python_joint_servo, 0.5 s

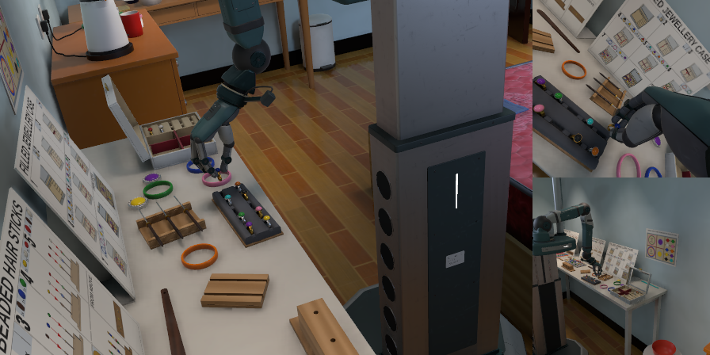R joints -94 70 115 -42 0, 10 449 82, 0 0 -100, -7 100 0, 7, tips 16 36 124, 24 58 126, 6 58 125. Torso joints 881. Base. Camera -1050 610 615, 86 -21 -47, -31 -94 -14
arm.servo_j([-1.649, 1.218, 2.012, -0.734, 0.005])
arm.gripper.move(0.007)
arm.move_thumb(0.016, 0.036, 0.124)
arm.move_index(0.024, 0.058, 0.126)
arm.move_middle(0.006, 0.058, 0.125)
torso.move(0.881)
base.move(0.000, 0.000, 0.000)

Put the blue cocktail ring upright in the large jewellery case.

arm.servo_j([-1.596, 1.212, 1.939, -0.654, 0.007])
arm.gripper.move(0.005)
arm.move_thumb(0.015, 0.037, 0.123)
arm.move_index(0.024, 0.057, 0.125)
arm.move_middle(0.006, 0.058, 0.124)
